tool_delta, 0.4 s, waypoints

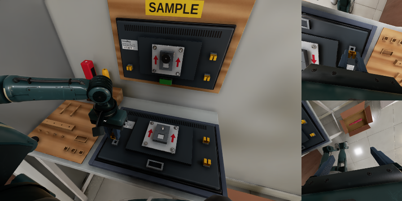R 409 213 35, 0 100 0, 91 0 -41, 110. L -137 443 313, 0 100 -1, -97 0 25, 21. Base. Head 24 41. Camera 530, 0 66 75, 100 0 0

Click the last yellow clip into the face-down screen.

R500500500 L501501528500500499491
